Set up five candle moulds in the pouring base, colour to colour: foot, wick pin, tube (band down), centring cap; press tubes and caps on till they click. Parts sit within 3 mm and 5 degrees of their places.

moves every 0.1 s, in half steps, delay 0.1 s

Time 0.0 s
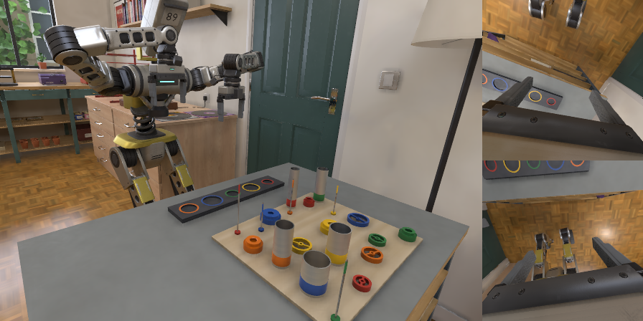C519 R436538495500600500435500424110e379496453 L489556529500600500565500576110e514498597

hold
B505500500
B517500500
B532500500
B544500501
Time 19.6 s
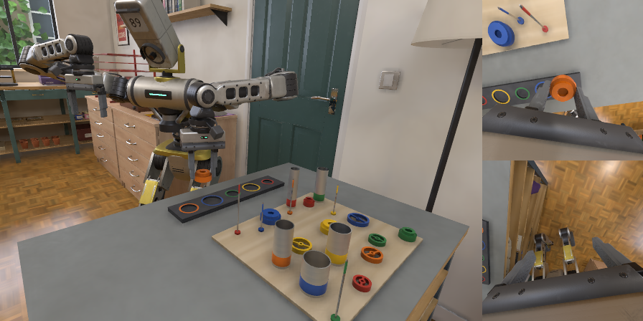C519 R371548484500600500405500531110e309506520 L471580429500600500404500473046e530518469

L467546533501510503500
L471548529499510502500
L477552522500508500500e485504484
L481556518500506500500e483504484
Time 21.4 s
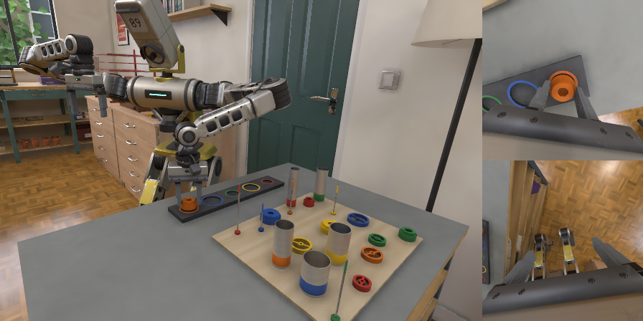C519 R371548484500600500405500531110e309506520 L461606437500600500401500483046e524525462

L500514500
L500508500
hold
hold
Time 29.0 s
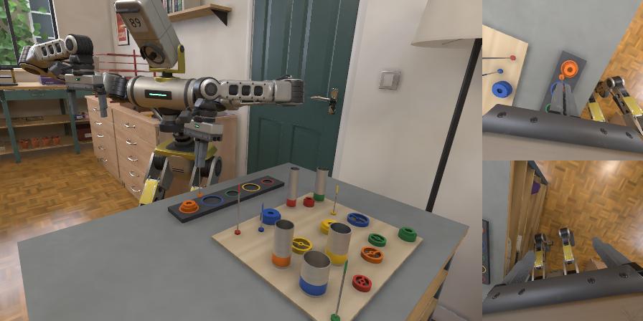C519 R371548484500600500405500531110e309506520 L469574438491599490424500565002e538523478

hold
hold
L494500499
L486502498
L474504499
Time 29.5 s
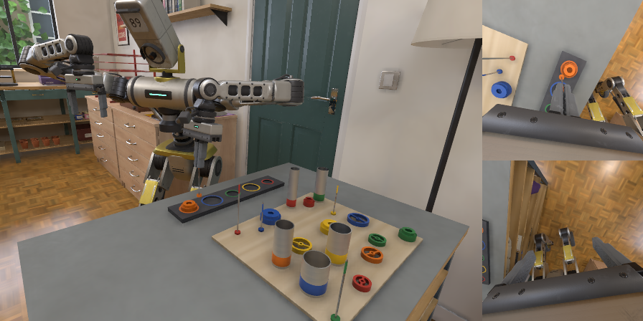C519 R371548484500600500405500531110e309506520 L468575438491599490424500565002e537522477

L466508497
L470516497
L480520500
L491518500
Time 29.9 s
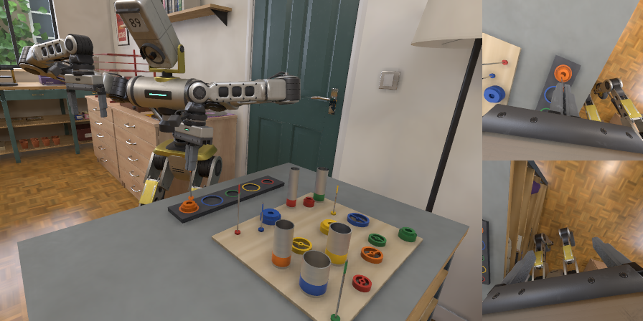C519 R371548484500600500405500531110e309506520 L462578437491599490424500565002e533520472

L497516501
L500514500
L500512500
L500512500
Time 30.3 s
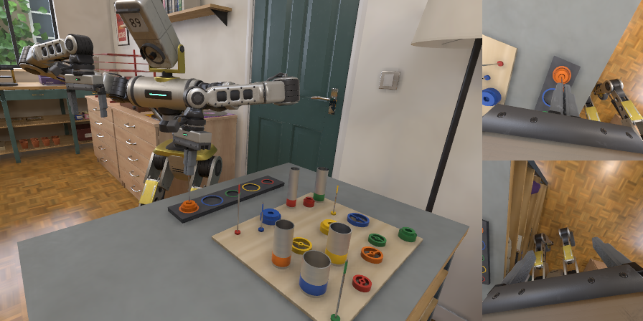C519 R371548484500600500405500531110e309506520 L461581437491599490424500565002e533521471

L500512500
hold
hold
hold
L500502500500500500520
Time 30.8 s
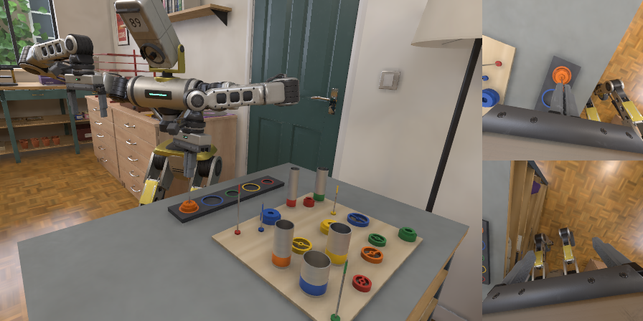C519 R371548484500600500405500531110e309506520 L461582437491599490424500565002e533522471

hold
hold
hold
L500498500
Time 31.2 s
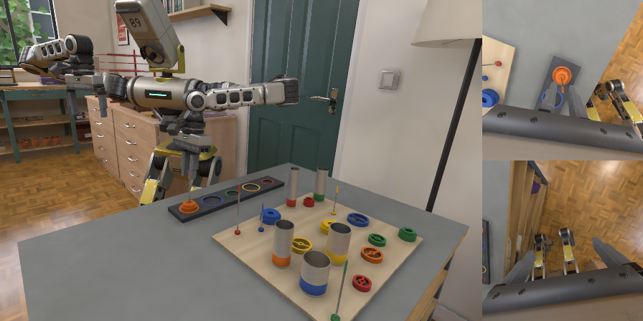C519 R371548484500600500405500531110e309506520 L461582437491599490424500565022e533522471

L501490498
L501478498
L502462501e502484505
L503452499
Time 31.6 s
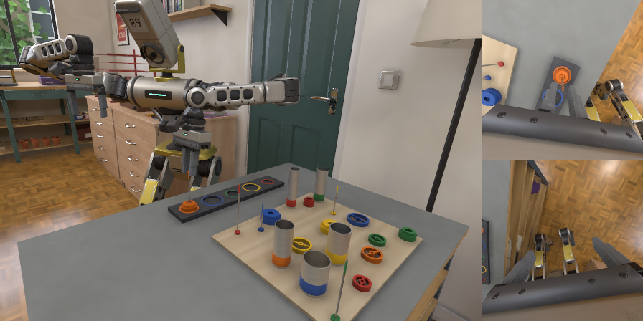C519 R371548484500600500405500531110e309506520 L462577437491599489424500565022e533520472

L511454490499498502500
L521464479499496502500
L533476467499494502500
L544488457497492501500
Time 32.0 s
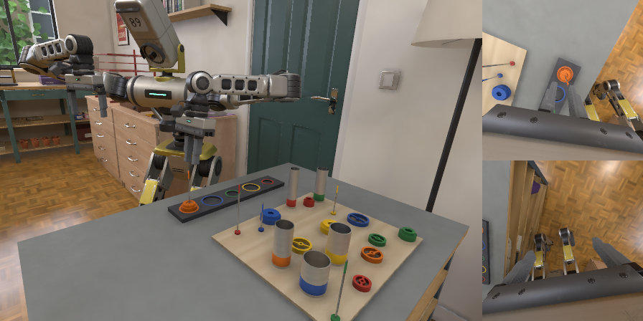C519 R371548484500600500405500531110e309506520 L466569433490599488422499563022e535519474

L559496444497490501500
L570500433497488503536
L576502427495488502500
L576502425495488502500
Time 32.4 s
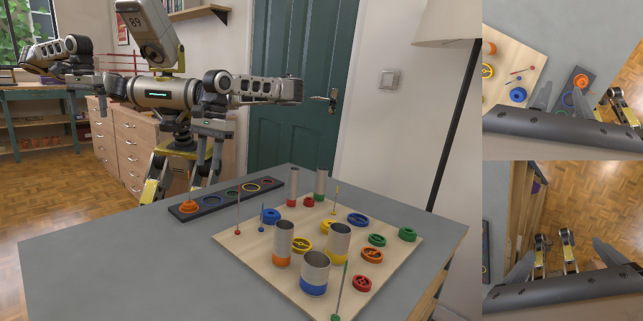C519 R371548484500600500405500531110e309506520 L481569419489598485417500556058e538523477

L577502423495486502500
L579500424495486502500e498496499
L578500426495488502500e493492492
L576500425495488502500e486492483
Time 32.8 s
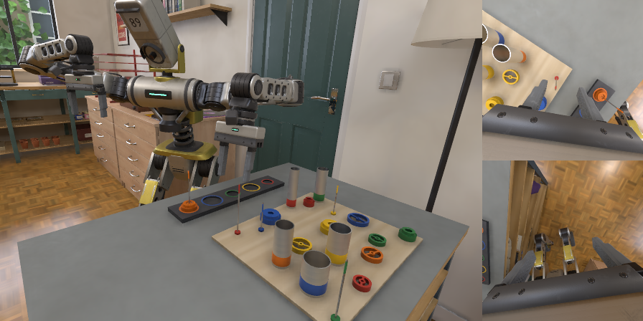C519 R371548484500600500405500531110e309506520 L498569402489598481412499548058e537523477

L573504428495488502500
L569504433493488501500
L560508442496490500500
L549514450496492500500
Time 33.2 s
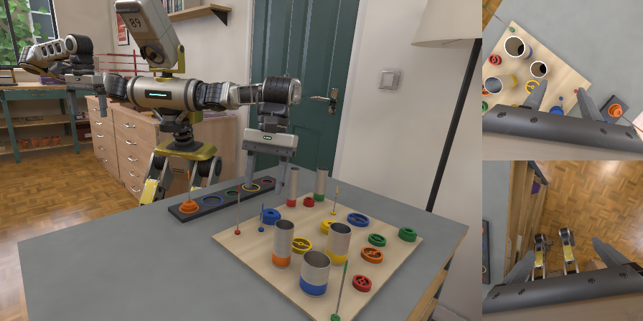C519 R371548484500600500405500531110e309506520 L514570388489597477408499540058e533522471

L540520457496492500500
L534526465497494501500
L524532476498496499500
L514534484498496499500
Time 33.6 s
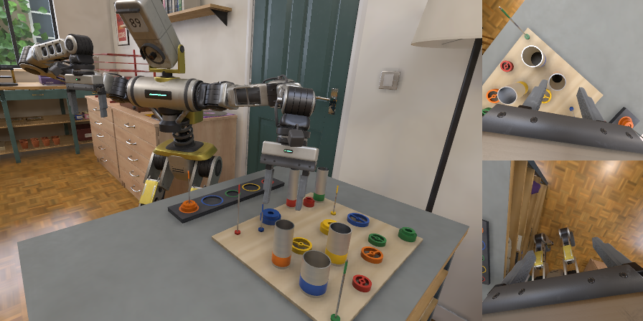C519 R371548484500600500405500531110e309506520 L521576380490596475407500536058e528523466

L506526492
L501518498
hold
L502502501
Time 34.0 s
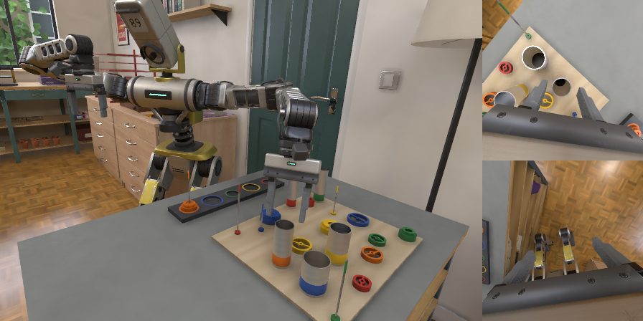C519 R371548484500600500405500531110e309506520 L522580379490596474406500535058e528525465

hold
L500500500
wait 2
L500506500
L500514500
L501528503
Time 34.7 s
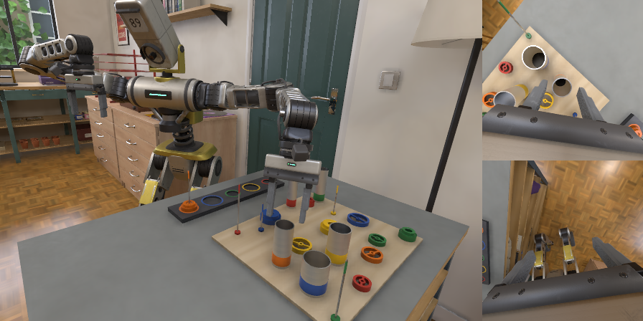C519 R371548484500600500405500531110e309506520 L522581379490596474406500535058e528525465

L501536503
L500538500
L498534499
L498522499
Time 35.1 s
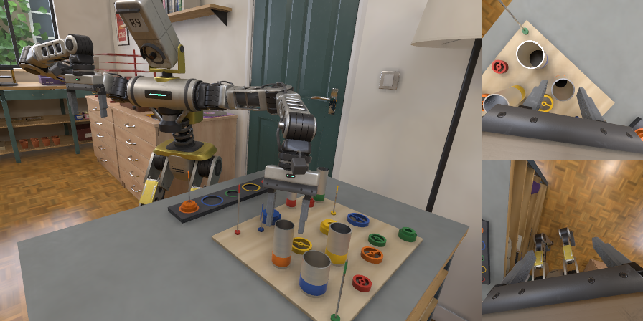C519 R371548484500600500405500531110e309506520 L522589379490596474406500535058e528528465

L500512500
hold
L500502500
L500500500500500500460
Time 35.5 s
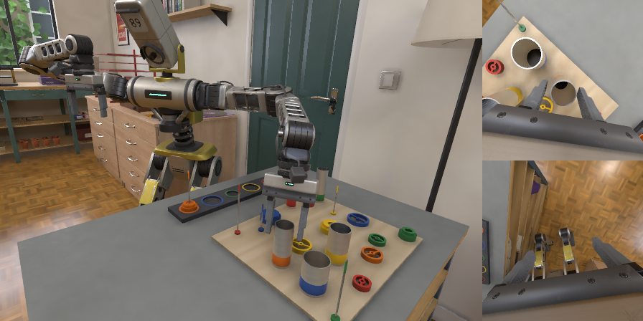C519 R371548484500600500405500531110e309506520 L522591379490596474406500535058e528529465

L500500500500500500460
L500500500500500500460
L500500500500500500490
L500500500500500500490
L500500500500500500490
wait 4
L500490500
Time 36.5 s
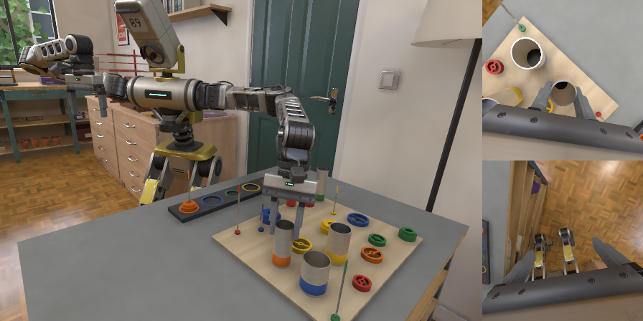C519 R371548484500600500405500531110e309506520 L522591379490596474406500535041e528529465

L500478500
L500458500
L500440500
L497436503
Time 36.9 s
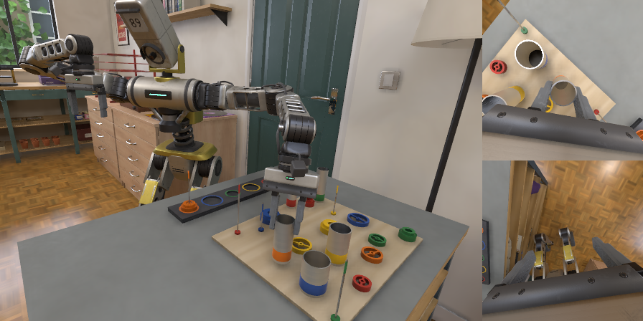C519 R371548484500600500405500531110e309506520 L522585379490596474406500535041e528526466

L496440505500502500500e500472504
L492444507500504500500
L486448511500504500500
L484452517500504500500
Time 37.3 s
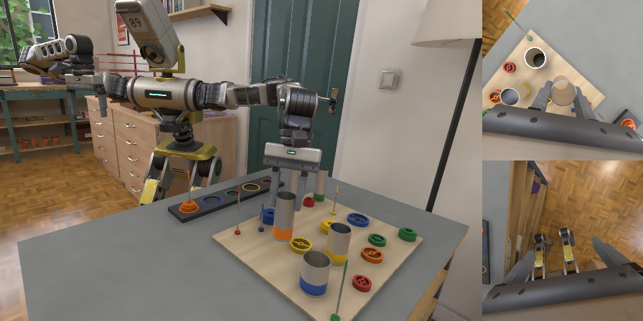C519 R371548484500600500405500531110e309506520 L521571381490596474407500537041e529521467

L480456519500506500500
L474458523500510500500
L470460528502510501500
L465462532502512501500
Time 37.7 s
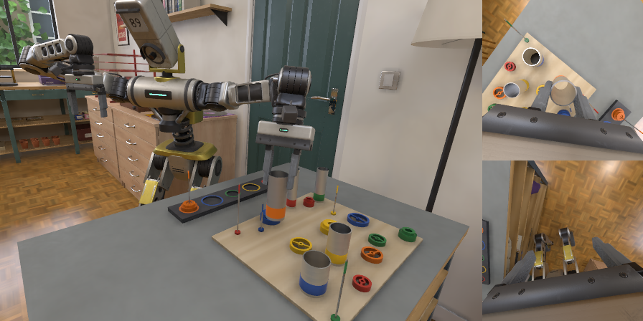C519 R371548484500600500405500531110e309506520 L516561385488596475409500542041e531519471

L461466537500514500500
L454470543500514500500
L450474547500516500500
L445478552500518500500
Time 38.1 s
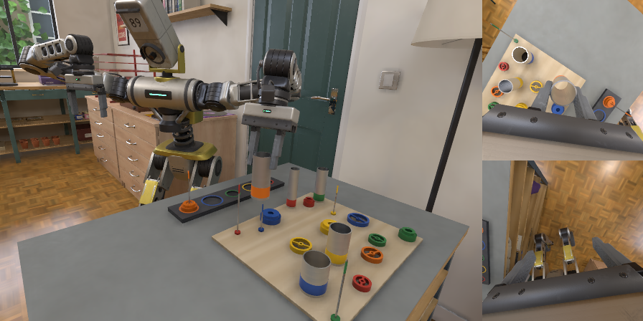C519 R371548484500600500405500531110e309506520 L506554394486596476414500551041e535519475

L444480555502518501500
L438484557502520501500
L434488562502522501500
L427488568502524501500
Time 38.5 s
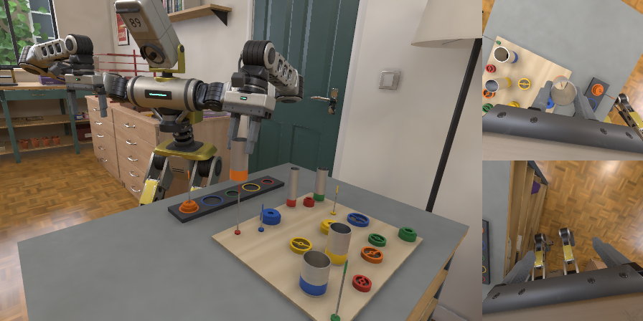C519 R371548484500600500405500531110e309506520 L493550406483596479422500563041e537520478

L423488572500526500500e505494509
L422490574499526502500e502492505
L424492573501524503500e499490502
L433496564502522501500
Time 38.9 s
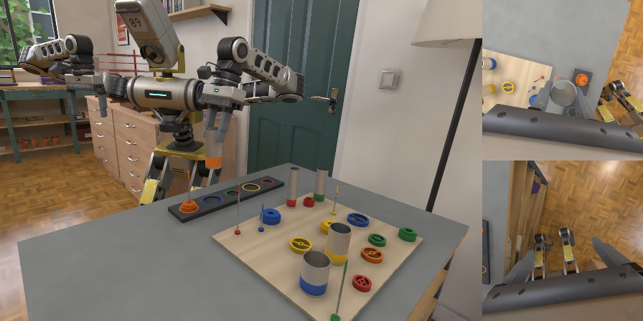C519 R371548484500600500405500531110e309506520 L476548422479596482436501577041e538518479

L442502555502520501500
L450510545502516501500
L461518537500512500500
L472524527500510500500
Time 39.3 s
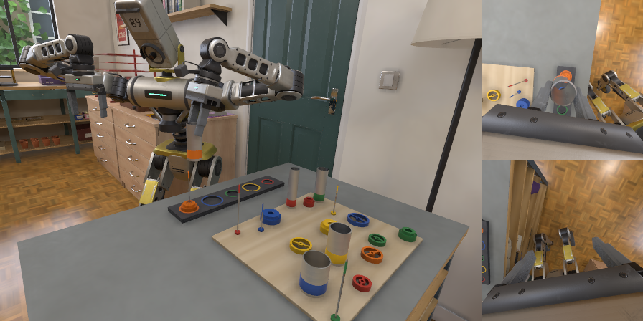C519 R371548484500600500405500531110e309506520 L464549434477596485447500585041e536517478

L480528519
L489526510502504501500
L497518503
L500508500
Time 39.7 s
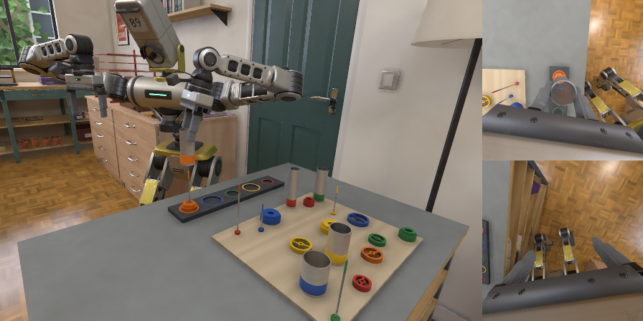C519 R371548484500600500405500531110e309506520 L460555438476596487451500587041e536518477

L500502500
hold
L500500500
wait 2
L499508497
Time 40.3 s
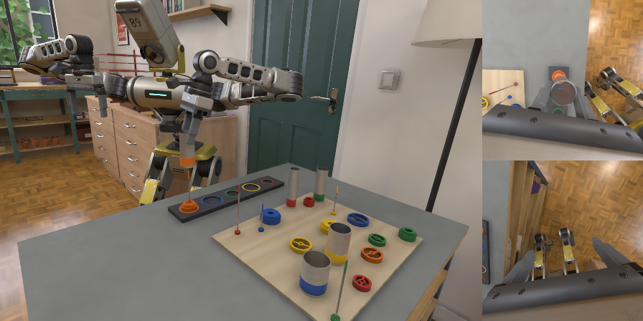C519 R371548484500600500405500531110e309506520 L460556438476596487451499587041e536518477

L498520495
L499538497
L500556500
L500574500
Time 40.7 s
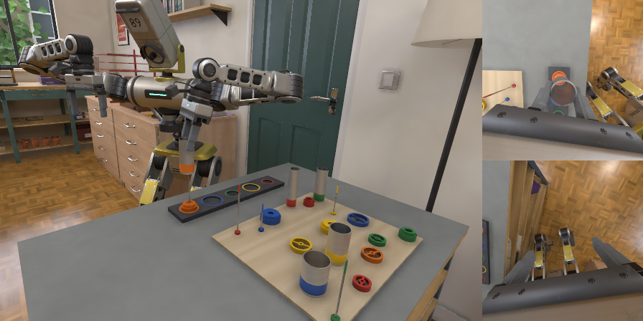C519 R371548484500600500405500531110e309506520 L460564437476596487451499587041e537521477

L500584500
L502578501e502516501
L500564500e504506502
L500546500
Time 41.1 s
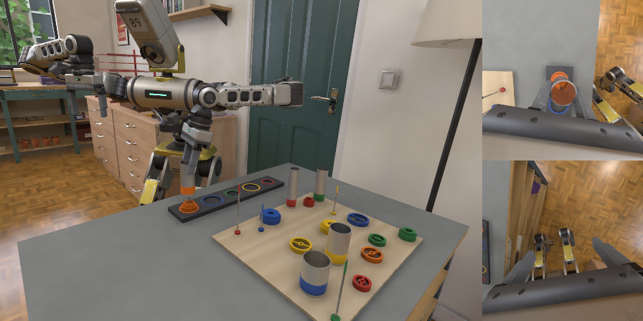C519 R371548484500600500405500531110e309506520 L460581437476596487451499587041e538524477

L500530500
L500520500
L500516500
L500516500
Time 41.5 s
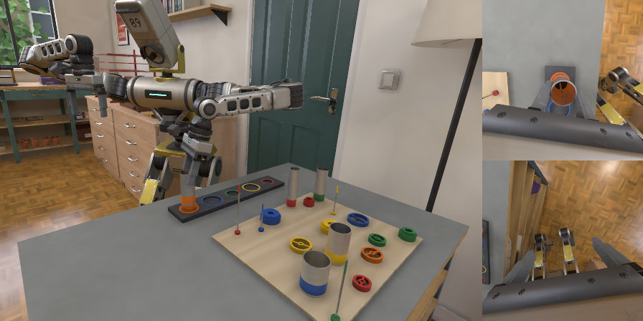C519 R371548485500600500405500531110e309506520 L460585437476596487451500587041e537525477

L502524501500500500500
L502534501
L504544502
L507544503
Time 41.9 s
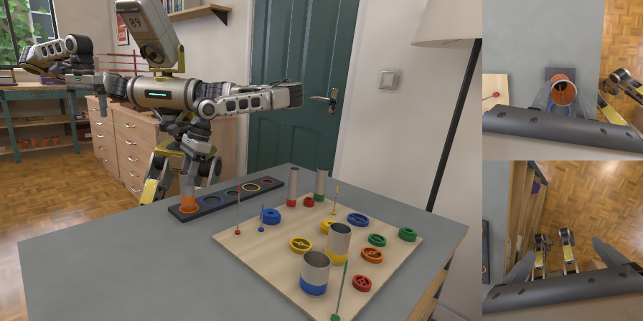C519 R370548485500600500405500531110e309506520 L459586436475595484452502587041e537525477

hold
hold
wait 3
L514530504
L514518504
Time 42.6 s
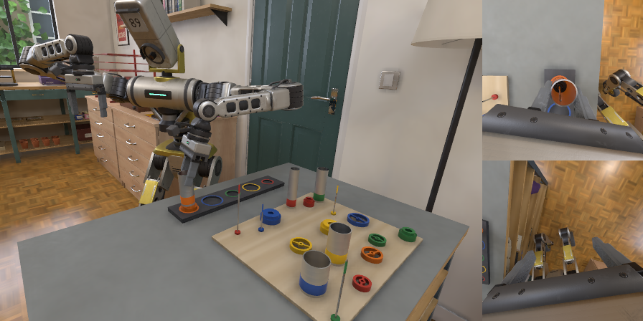C519 R370548485500600500405500531110e309506520 L459586436474595484452502588041e538526477

L514496504
L504458502
L501426503
L498408499
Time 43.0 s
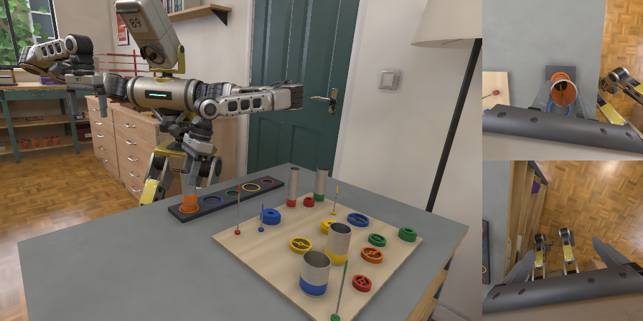C519 R371548484500600500405500531110e309506520 L460581437476596487451500587041e538525477

L498408499
L500414500e496472500
L500430500
L500448500
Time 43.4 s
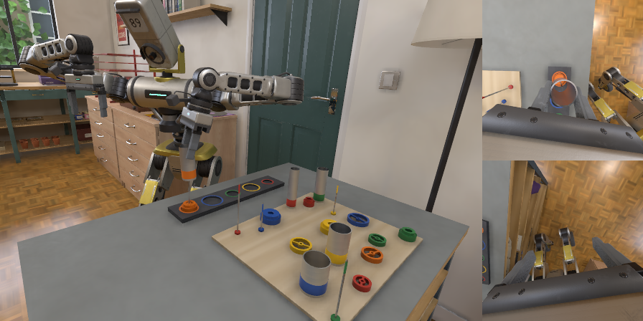C519 R371548484500600500405500531110e309506520 L460562437476596487451500587041e537519477

L499468502
L501484503
L501494503
hold
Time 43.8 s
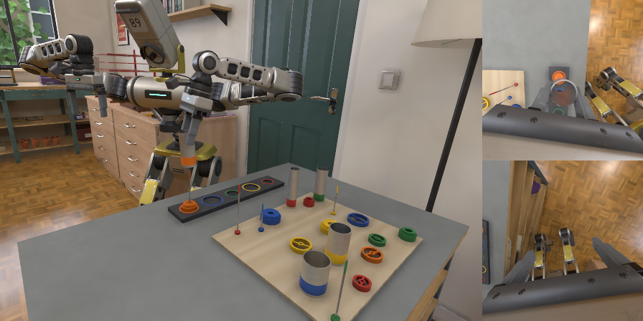C519 R371548484500600500405500531110e309506520 L460556437476596487451500587041e536518477

hold
hold
hold
hold
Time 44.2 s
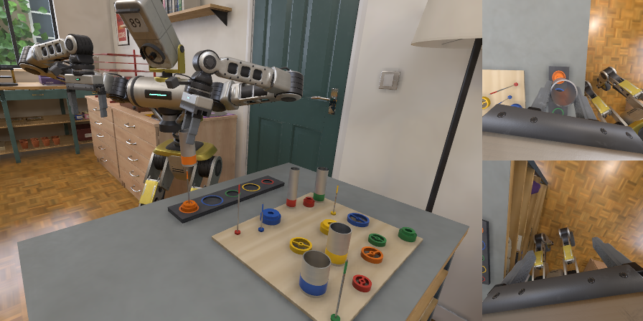C519 R371548484500600500405500531110e309506520 L460556438476596487451500587041e536518477

hold
hold
hold
hold
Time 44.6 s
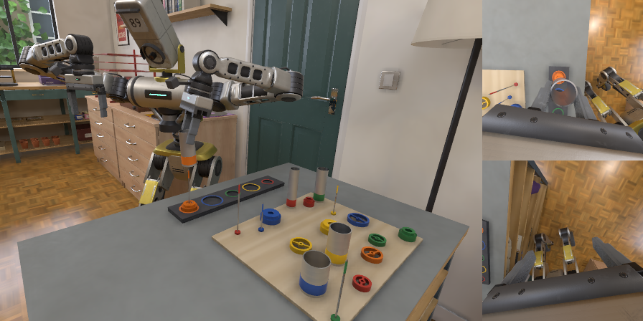C519 R371548484500600500405500531110e309506520 L460556438476596487451500587041e536518477

hold
L499506497498500504500
L499512493497500505500
L499518493497500507500
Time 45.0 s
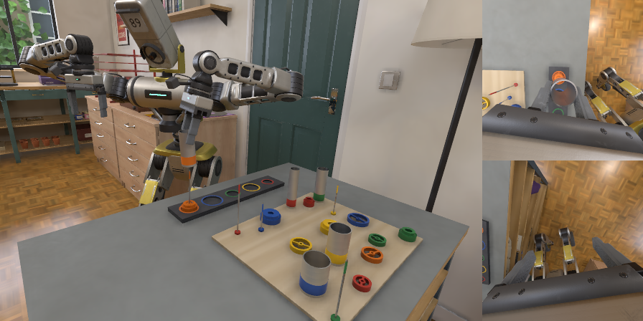C519 R371548484500600500405500531110e309506520 L460557437475596486451500587041e537519478

L497526497494500508500
L498540499
L500552500
L500570500
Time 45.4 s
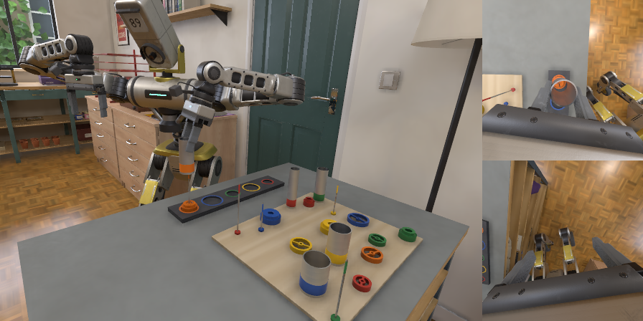C519 R371548484500600500405500531110e309506520 L460564436471594483451500587041e539523480

L500582500
L499578502
L502562501
L502544501
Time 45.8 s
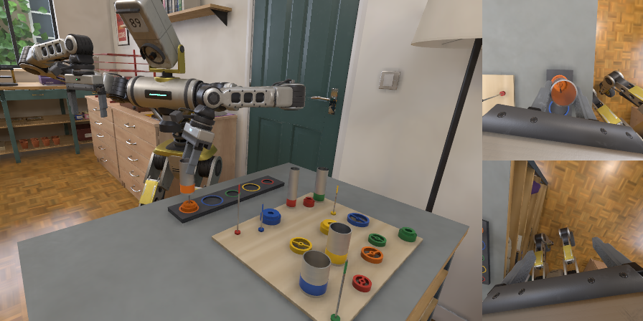C519 R371548484500600500405500531110e309506520 L460581436471594484451500587041e540527480

L500530500e497500497
L500520500e497498497
L500516500e500498500
L502520501
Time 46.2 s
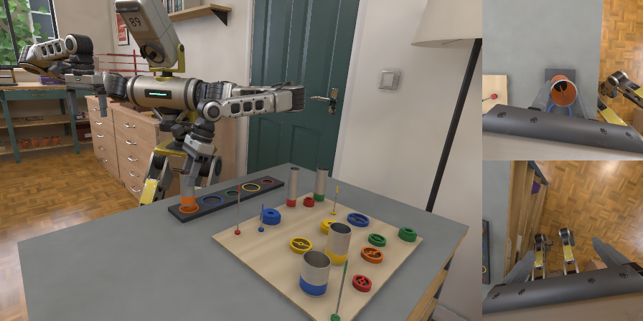C519 R371548485500600500405500531110e309506520 L460586436471594483451500587041e539527479

L502528501
L502538501
L503548503
L506546505
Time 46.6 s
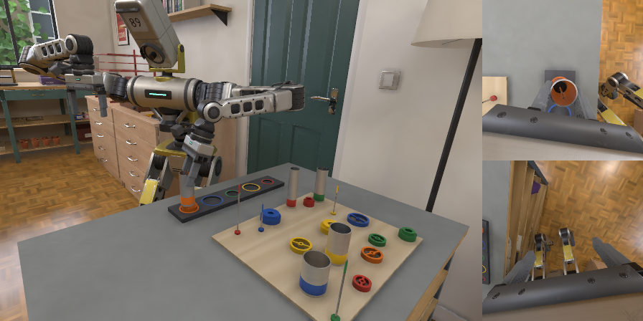C519 R370548485500600500405500531110e309506520 L459587436469593482451500587041e539527479

L511540505
hold
hold
hold
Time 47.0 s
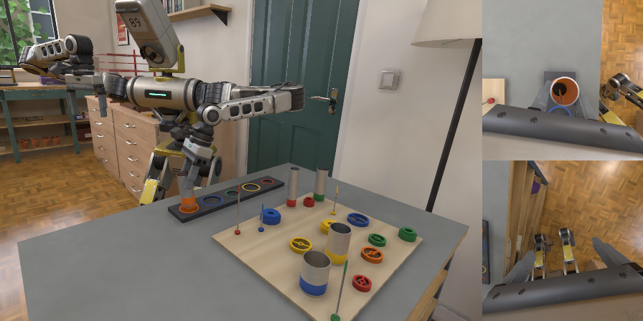C519 R370548485500600500405500531110e309506520 L458588436469593481452502587041e539527479

hold
hold
hold
hold
